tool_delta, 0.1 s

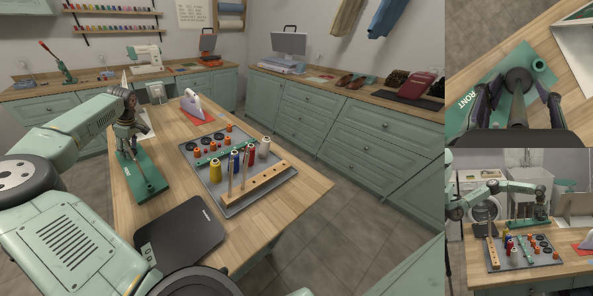R -412 430 504, -28 96 1, 2 0 100, 66. Base. Head -24 40. Camera 1357, 0 64 77, 100 0 0

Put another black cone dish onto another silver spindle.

R498503495500500500505 B500500500 E501500
